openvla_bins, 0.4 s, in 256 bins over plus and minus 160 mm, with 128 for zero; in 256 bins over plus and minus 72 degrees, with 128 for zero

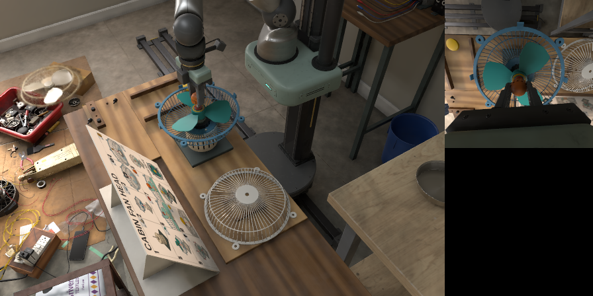R -74 -149 1136, 4 65 76, 58 60 -54, 31. Base. Camera 1797, -4 -65 -76

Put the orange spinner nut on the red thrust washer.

129 130 130 128 127 127 0 128 128 128
